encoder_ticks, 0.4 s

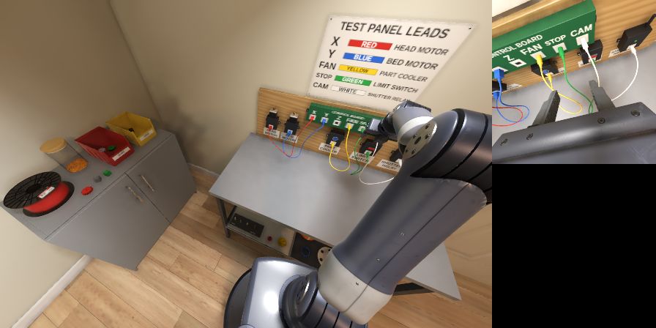R joints 20 34 70 8 39 -12, 662 -204 1099, 60 -13 -79, -22 -98 0, 55. Torso joints 514. Base. Camera 17 172 1537, 64 16 -75, 25 -97 0
2281,2439,2839,2137,2492,1908,55,514,0,0,2048

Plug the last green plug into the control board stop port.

2297,2298,3085,2112,2344,1964,70,514,0,0,2048
